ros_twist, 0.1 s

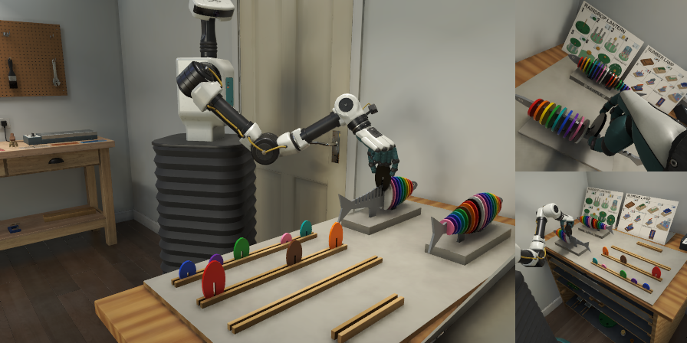R 632 -224 174, 11 11 -99, 80 -60 2, 31, tips 15 15 125, 15 77 125, 6 45 63, -10 43 56, -22 41 51. Base. Camera 565 -1468 439, -25 94 -22, 97 25 -1

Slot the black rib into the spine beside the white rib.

twist: {linear: {x: 0.000, y: 0.000, z: 0.000}, angular: {x: 0.00, y: 0.00, z: 0.00}}
gripper: {position: 0.015}
thumb: {thumb_x: 0.000, thumb_y: 0.000, thumb_z: 0.000}
index: {index_x: 0.000, index_y: 0.000, index_z: 0.000}
middle: {middle_x: 0.000, middle_y: 0.000, middle_z: 0.000}
ring: {ring_x: 0.000, ring_y: 0.000, ring_z: 0.000}
little: {little_x: 0.000, little_y: 0.000, little_z: 0.000}
cmd_vel: {linear: {x: 0.000, y: 0.000}, angular: {z: 0.00}}
